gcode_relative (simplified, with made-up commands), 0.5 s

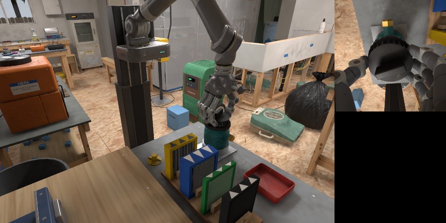R 720 -36 165, -1 0 -100, -16 -99 1, 81, tips 0 -53 176, 30 41 177, 0 52 178, -30 43 178. Camera 1155 -593 536, -73 52 -45, 59 80 -4

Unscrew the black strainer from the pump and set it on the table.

G91 G1 X-0.1 Y-0.3 Z0.4 A-0.1 B-0.3 C56.9 S66.2
